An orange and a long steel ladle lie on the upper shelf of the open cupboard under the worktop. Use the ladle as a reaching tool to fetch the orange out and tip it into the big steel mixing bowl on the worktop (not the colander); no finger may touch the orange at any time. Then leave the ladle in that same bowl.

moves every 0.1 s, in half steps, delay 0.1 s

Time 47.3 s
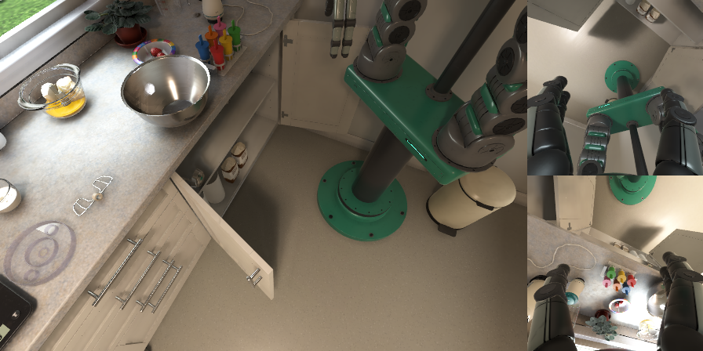C560 R513578480500600500504500400126t500425646i512574647m488574647e575514477 L533590392500600500496500600126t500575645i512426647m488426647e595521384

hold
R495518488496504499500t500506500i500494500m500494500
R485546468493512496500t500512500i500489500m500489500
R478574446488520495500i500489500m500489500
R475592432484528494500t500510499i500490499m500490499
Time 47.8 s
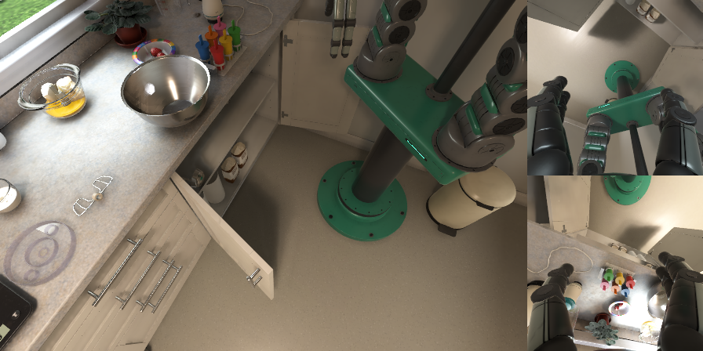C560 R511584475502600497498497400115t500433646i512566647m488566647e573515477 L533590392500600500496500600126t500575645i512426647m488426647e595521384

R473602422481532494500t500507500i500489500m500489500
R473606419483534493500t500506500i500489500m500489500
R475606419483534493500t500505500i500488500m500488500
R474604421481534494500t500506500i500489500m500489500e456538480
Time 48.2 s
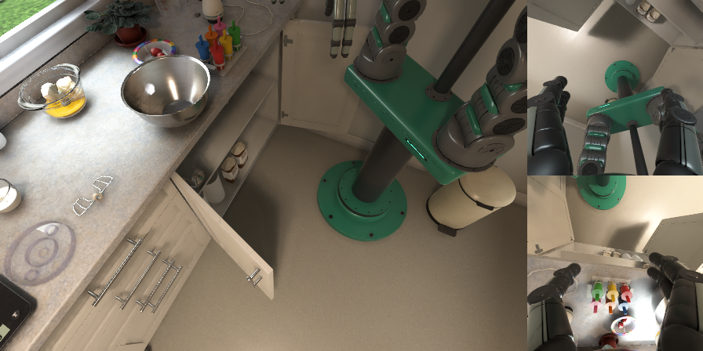C560 R505608457506598483473485405092t500443646i512552647m488552647e561523473 L533590392500600500496500600126t500575645i512426647m488426647e595521384

R475606419481536494500t500507500i500496500m500496500
R475606419483538495500t500508500i500496500m500496500
R478608419484538494500i500500499m500500499
R478606419484538494500t500502500i500494500m500494500
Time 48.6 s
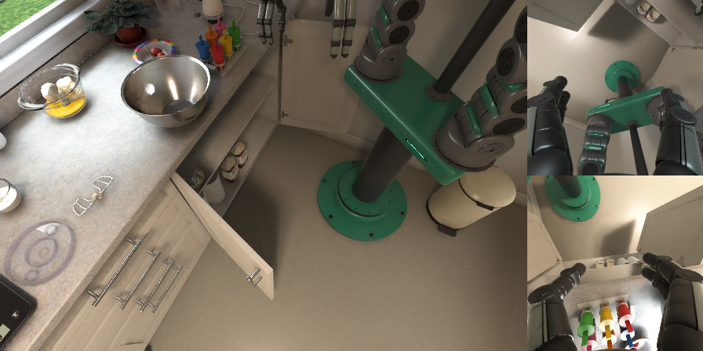C560 R500627442506596472451478415079t500450646i512546647m488546647e553530469 L533590392500600500496500600126t500575645i512426647m488426647e595521384

R478606419483540495500t500499500i500499500m500499500
R477604418483542495500t500501500i500499500m500499500
R477606421483544495500t500509500i500494500m500494500
R477608421483544495500t500503500i500501500m500501500
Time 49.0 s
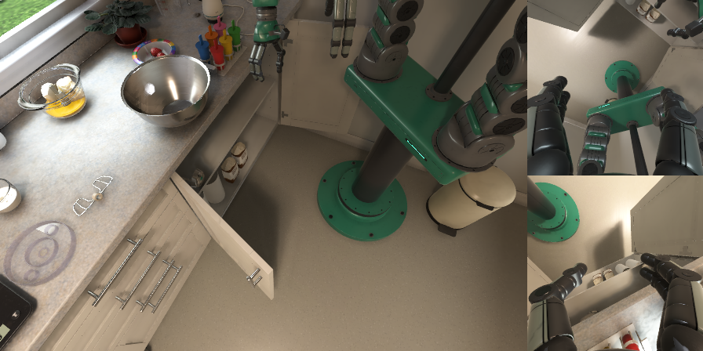C560 R496649425502592460429473435075t500451646i512544647m488544647e541541466 L533590392500600500496500600126t500575645i512426647m488426647e595521384

R478608422483544495500t500504500i500498500m500498500
R473608422483546495500t500498500i500503500m500503500
R469610424483550495500
R467610425481554497500
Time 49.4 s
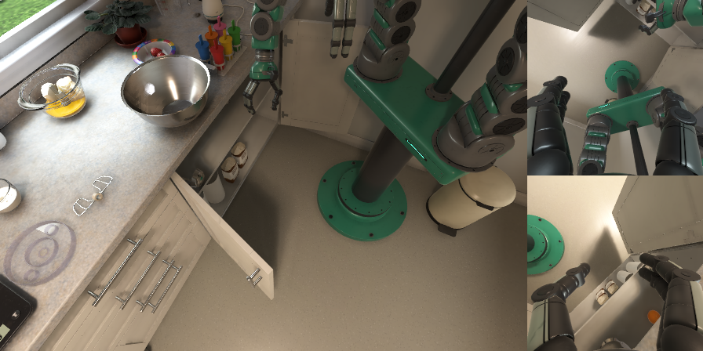C560 R490672409492587451411472464070t500455646i512542647m488542647e527556464 L533590392500600500496500600126t500575645i512426647m488426647e595521384

R468600437483550498500
R470584452486546501500i500501500m500501500
R471574461487542502500
R470568465487542502500
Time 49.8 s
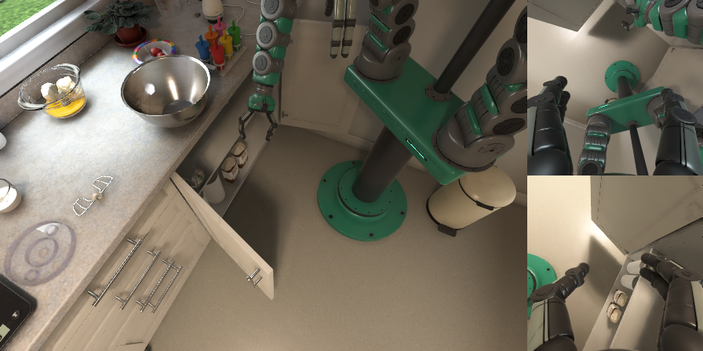C560 R483691397477581446404472498073t500454646i512544647m488544647e513580468 L533590392500600500496500600126t500575645i512426647m488426647e595521384

R466568469486542504500e488642538
R462566474485544505500e497640524
R458566478485546505500e497620500
R455564484483546507500e492596476
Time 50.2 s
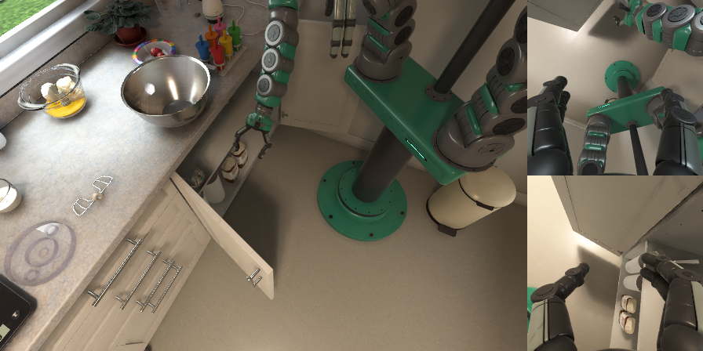C560 R475707390459575448409474533073t500454646i512544647m488544647e509612474 L533590392500600500496500600126t500575645i512426647m488426647e595521384

R453564487482546508500e486582458
R449572492478550510500e486584447
R448574499474554511500e488590438
R450574509471554514500e492594437
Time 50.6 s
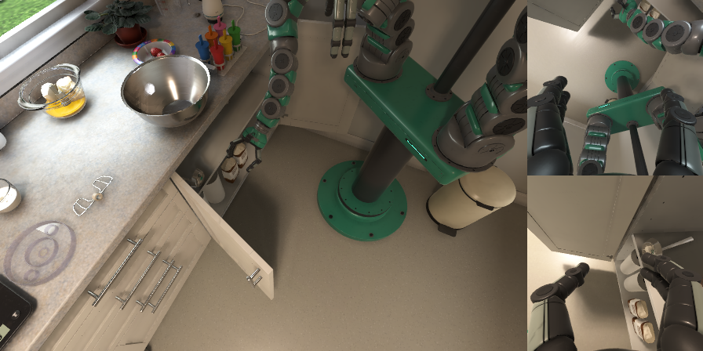C560 R466719389442567453424476561073t500454646i512544647m488544647e507625467 L533590392500600500496500600126t500575645i512426647m488426647e595521384

R450572520468550517500e494594438
R449568533464544519500e491592444
R450564541461538519500e484586449
R454552545464524516500e477574463
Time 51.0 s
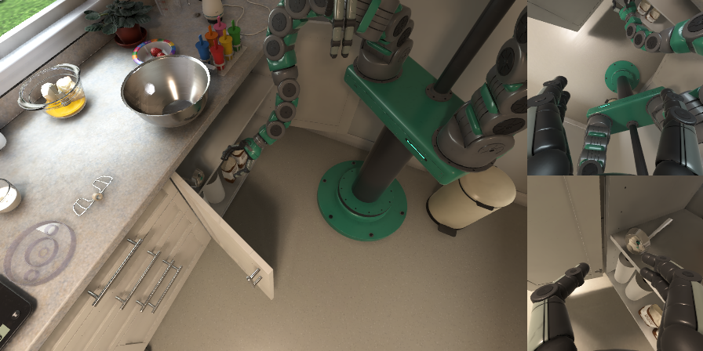C560 R455734394422550462450488586073t500454646i512544647m488544647e505643456 L533590392500600500496500600126t500575645i512426647m488426647e595521384

R468538536471512512500e476558479
R484520521482506505500e485534490
hold
hold
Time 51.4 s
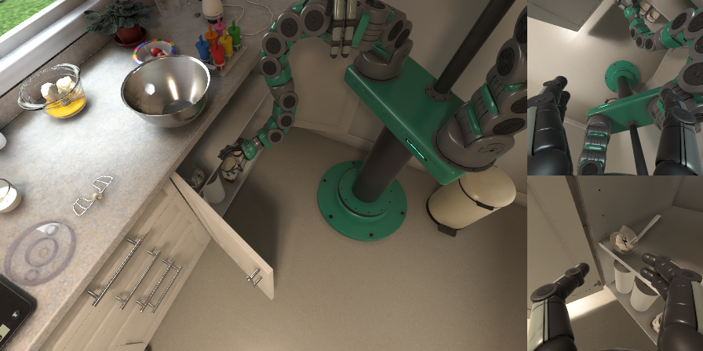C560 R449740400416538461458501591073t500454646i512544647m488544647e501655452 L533590392500600500496500600126t500575645i512426647m488426647e595521384

hold
hold
R479510503498494506500t500499500i500502500m500502500
R458520502495490512500t500493500i500507500m500507500
R439530505494484516500t500492500i500509500m500509500
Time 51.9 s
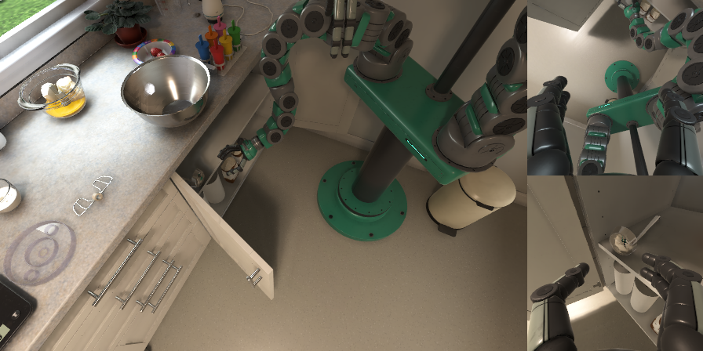C560 R448741400416536460457501590073t500454646i512544647m488544647e500656451 L533590392500600500496500600126t500575645i512426647m488426647e595521384

R435536504491482516500i500507500m500507500
R429536501492484515500
R436534494494486513500
R448526486
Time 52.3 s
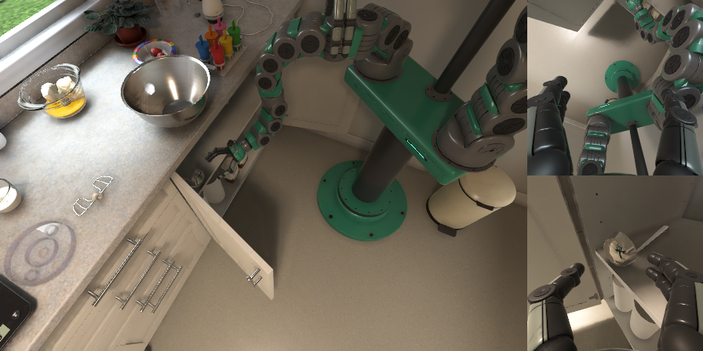C560 R434747401418525448447500585089t500447646i512552647m488552647e494667447 L533590392500600500496500600126t500575645i512426647m488426647e595521384

R458522481499498504500
R462516477500500500500
R465518477
R471514482
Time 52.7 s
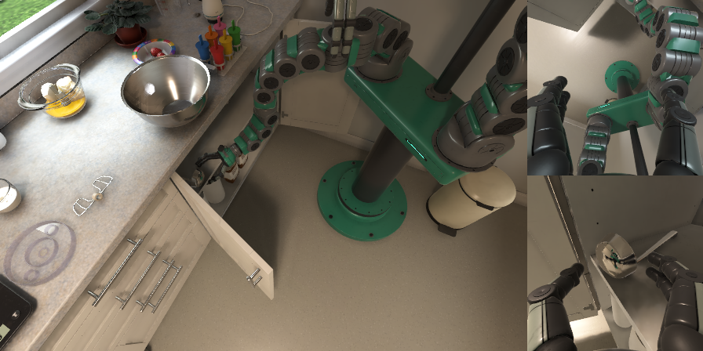C560 R424751397420520444443500582089t500446646i512553647m488553647e492675440 L533590392500600500496500600126t500575645i512426647m488426647e595521384

R478510483
R488504489
hold
hold
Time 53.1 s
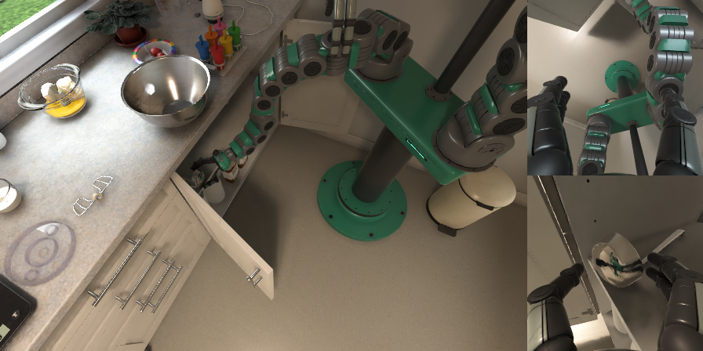C560 R419753393420521444443500582089t500446646i512553647m488553647e491677435 L533590392500600500496500600126t500575645i512426647m488426647e595521384

Rt500505500i500497500m500497500
Rt500511500i500492500m500492500
Rt500513500i500488500m500488500
Ri500488500m500488500
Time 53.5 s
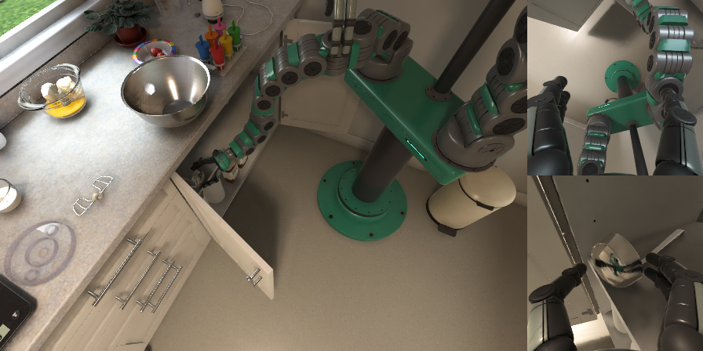C560 R419753393419521445443500582074t500455646i512546647m488546647e491677435 L533590392500600500496500600126t500575645i512426647m488426647e595521384

Ri500488500m500488500
Ri500489500m500489500
Rt500503500i500495500m500495500
Rt500504500i500495500m500501500
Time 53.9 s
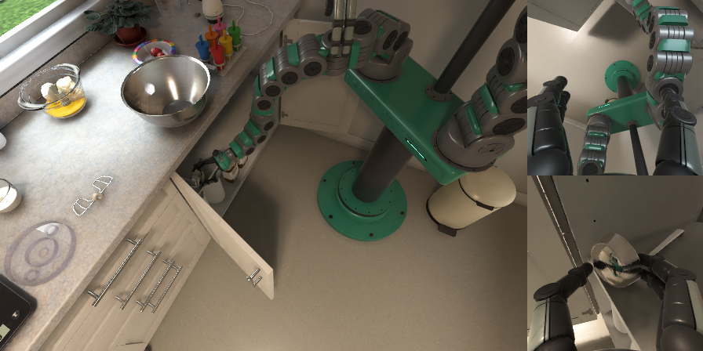C560 R419753393419521445443500582059t500459646i512535647m488535647e491677435 L533590392500600500496500600126t500575645i512426647m488426647e595521384

Rt500505500
Rt500504499i500497499m500496499
Rt500512497i500491498m500488498
Rt500519495i500485497m500481497
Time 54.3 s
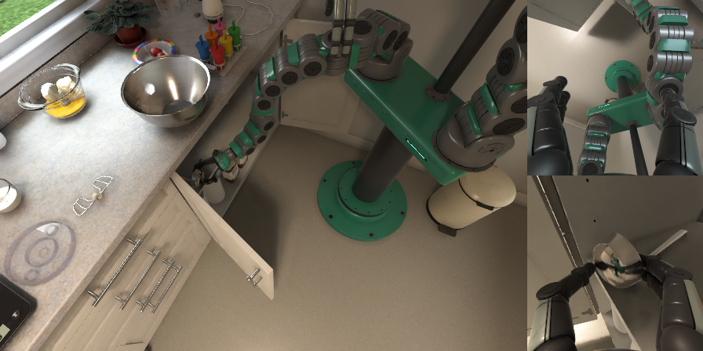C560 R419753393419521445443500582053t500464646i512531646m488535646e491677435 L533590392500600500496500600126t500575645i512426647m488426647e595521384

R499502501t500520495i500486497m500483497
R497502503500502500500
R495500503t500515496i500486497m500485497
R495500503500504500500t500512497i500487497m500487497
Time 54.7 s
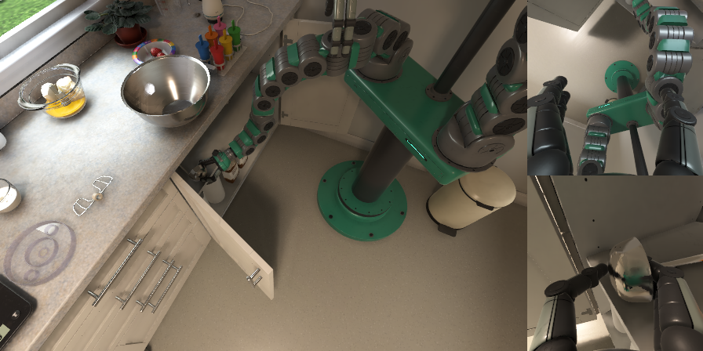C560 R419753394419521445444500583017t500483641i512517643m488518643e491677435 L533590392500600500496500600126t500575645i512426647m488426647e595521384

R493500505500506500500t500511497i500488497m500488497
R493500505t500510497i500491498m500490498
R493500505500504500500t500510497
R493500507500506500500i500495500m500494500
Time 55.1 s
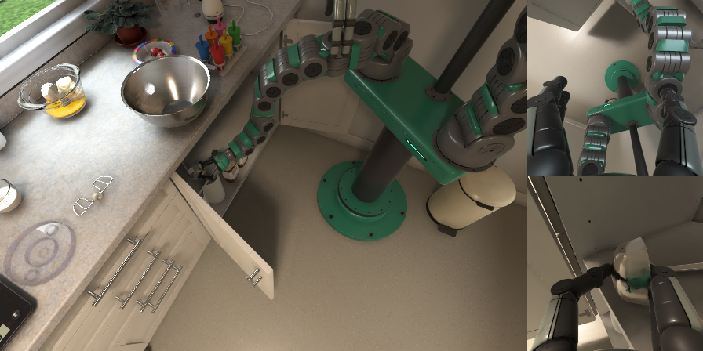C560 R417753395418521447446500584001t500489640i512506641m488508642e491678434 L533590392500600500496500600126t500575645i512426647m488426647e595521384

R495500506t500512495i500494499m500493499
R493500505500506500500i500493498m500492498
R493500505t500513494i500492498
R495500503501506501500t500509497i500496500m500496500
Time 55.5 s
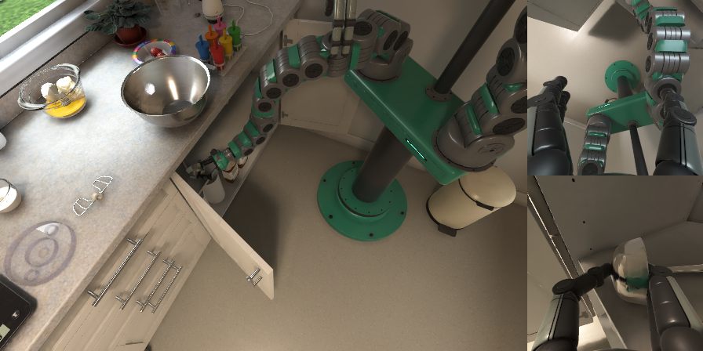C560 R416753396416521450448500586000t500489642i512505643m488507643e491678433 L533590392500600500496500600126t500575645i512426647m488426647e595521384

R495500506t500508497i500497500m500497500
R497500503500504500500i500497499
R497500503t500510496i500494498m500495499
hold
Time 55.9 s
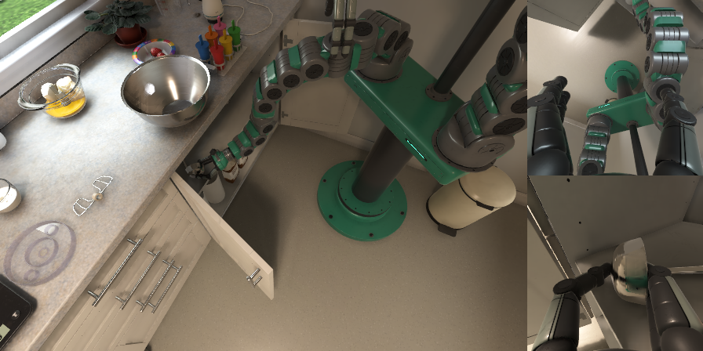C560 R415753396415521452450500587000t500489642i512506644m488507644e492678432 L533590392500600500496500600126t500575645i512426647m488426647e595521384

hold
hold
Rt500511495i500494498
R494500500
R483498504500506500500
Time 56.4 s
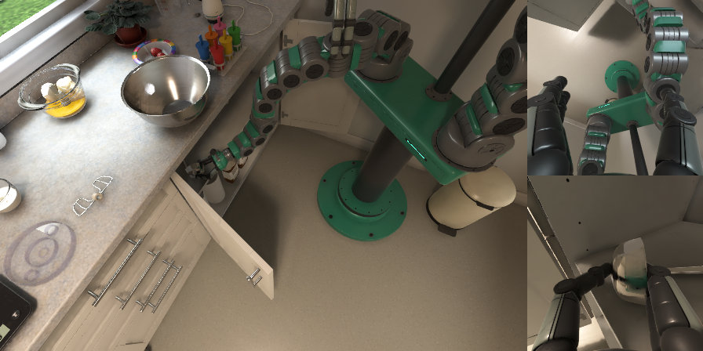C560 R415753396415521452450500587000t500489643i512505644m488507645e491678432 L533590392500600500496500600126t500575645i512426647m488426647e595521384

R469496507500510500500
R459496509499512501500
R455496514501512501500t500514494i500491497m500493498
R457498515500514500500t500516492i500489495m500492497
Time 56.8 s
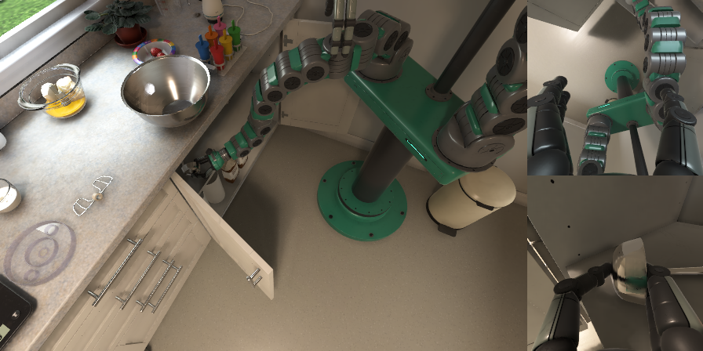C560 R409753398413520456455500589000t500489643i512506644m488507645e491678430 L533590392500600500496500600126t500575645i512426647m488426647e595521384

R461500519500518500500t500518491i500487494m500490496
R469498523500520500500
R485498526501518499500t500518490
R510500525501514499500
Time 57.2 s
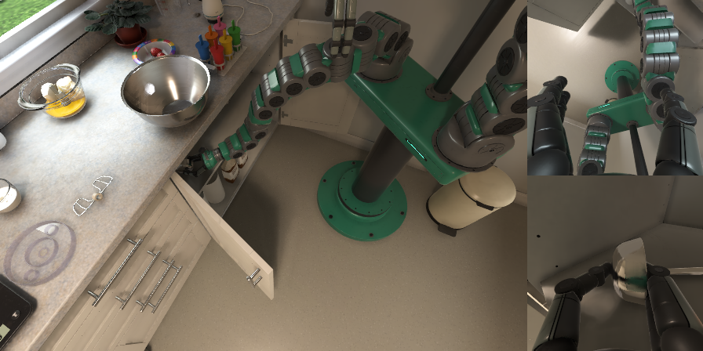C560 R401752402408520465465500594000t500489643i512505645m488506645e491680426 L533590392500600500496500600126t500575645i512426647m488426647e595521384

R531502522501510501500
R545502519e521492500
R549500517e519490509
R553502518e515488516
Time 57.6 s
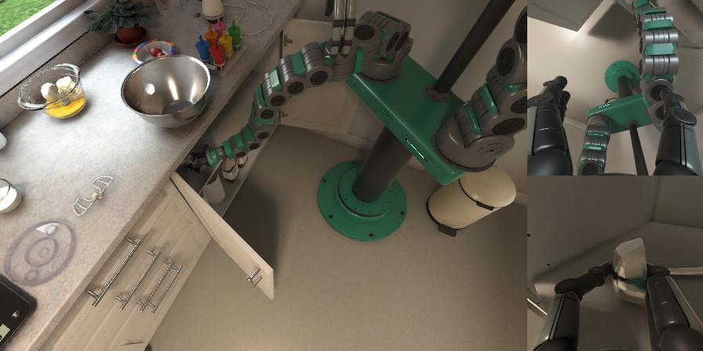C560 R407752407406520471471500596000t500489643i512505645m488506645e494678427 L533590392500600500496500600126t500575645i512426647m488426647e595521384

R555502517500500500500e514488520
R553498515e514490523
R553500518
R552498517i500486493m500491497
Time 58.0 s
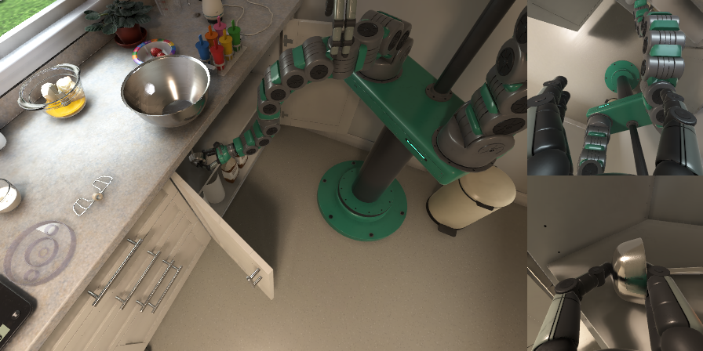C560 R417753411406521472471500596000t500489643i512505645m488506645e496676430 L533590392500600500496500600126t500575645i512426647m488426647e595521384

R555502517
R553500518501498501500
R553500518
R553502518
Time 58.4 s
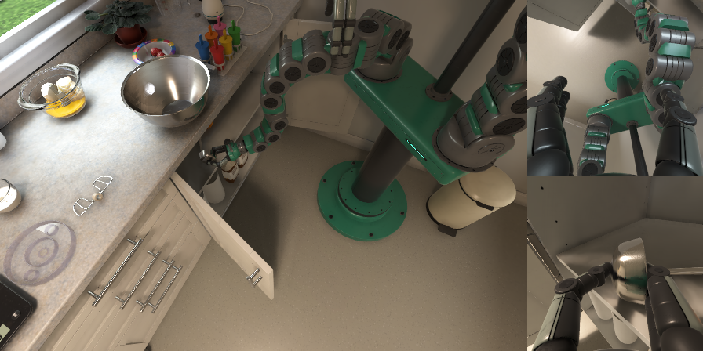C560 R428752414406521471471500596000t500489643i512505644m488506645e498675436 L533590392500600500496500600126t500575645i512426647m488426647e595521384

R552500517
R553500518
R548498516
R540498512
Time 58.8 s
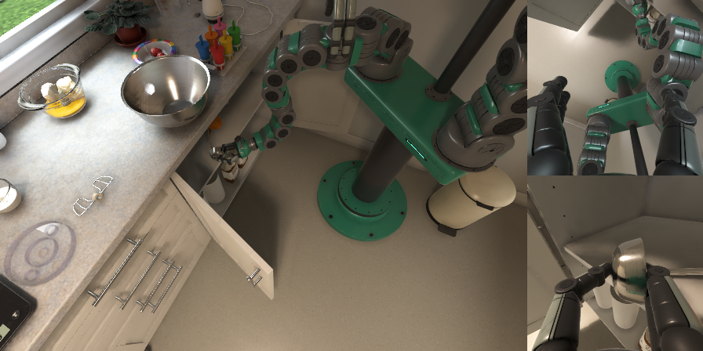C560 R440753418407521471470499596000t500489643i512505645m488506645e500675444 L533590392500600500496500600126t500575645i512426647m488426647e595521384

R537500509
R533500511
R532498512
R532500509
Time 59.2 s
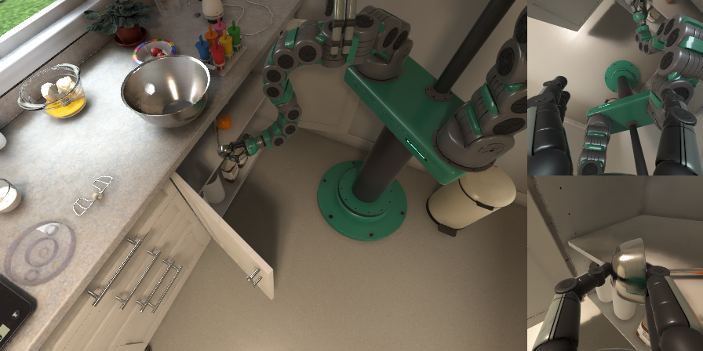C560 R448753421406521471471499596000t500489643i512505645m488506645e502677450 L533590392500600500496500600126t500575645i512426647m488426647e595521384

R530500508e513510533
R523500507500498500500
R520500507
R516500506
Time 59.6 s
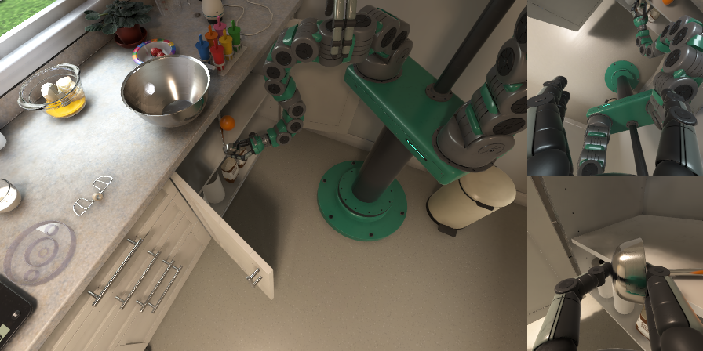C560 R454752422407521471470500595000t500489643i512505645m488506645e504678456 L533590392500600500496500600126t500575645i512426647m488426647e595521384

R514500505e515506516
R512500505e518504516
R510500504
Rt500519490m500492497
